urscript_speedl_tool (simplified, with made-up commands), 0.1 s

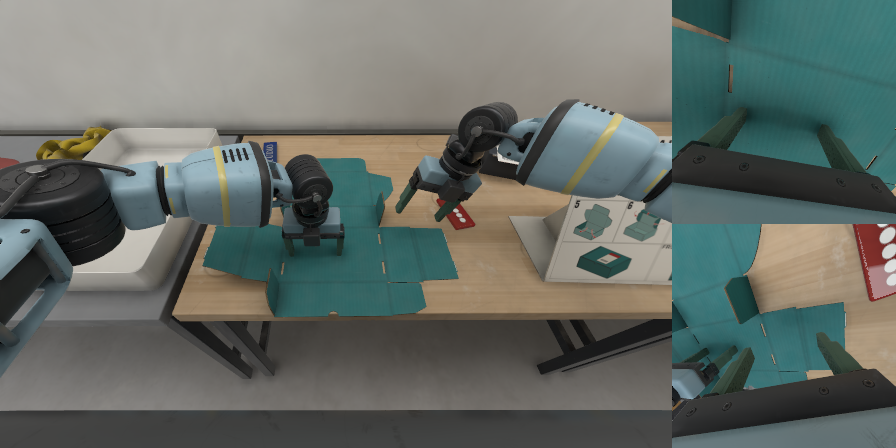R 186 421 391, -28 96 0, 96 28 0, 87. L -48 504 345, 0 100 0, 100 0 1, 100. Base. Head 0 50. Camera 1319, 0 77 64, 100 0 0

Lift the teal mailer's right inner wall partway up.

right: speedl(in_tool([-0.100, 0.138, 0.101, -0.50, -0.01, 0.00]), a=5)
right: rq_move(52)
left: speedl(in_tool([0.000, 0.000, 0.000, 0.00, 0.00, 0.00]), a=5)
left: rq_move(24)
set_base([0.000, 0.000, 0.00])
set_head([0.00, 0.00])
